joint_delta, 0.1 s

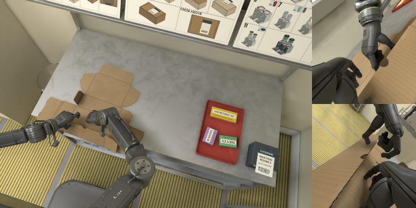R joints 63 29 -85 80 94 -49 -47, 506 -27 733, 0 0 -100, 4 100 0, 45, tips 14 0 104, 15 80 105, 5 37 63, -8 34 56, -18 33 50. L joints 29 39 -59 119 10 -58 46, 478 64 771, 24 -11 -97, -87 41 -26, 28, tips 9 -11 91, 13 -68 91, 6 -37 62, -9 -34 56, -18 -33 50. Torso joints 650. Base. Camera 248 -393 1829, 38 9 -92, 28 -96 2

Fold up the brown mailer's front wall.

R494496495491496503499496t502503501i499498500m500500500r500500500l500500500 L489567481569539580447501t499500500i500499500m500500500r500499500l500500499
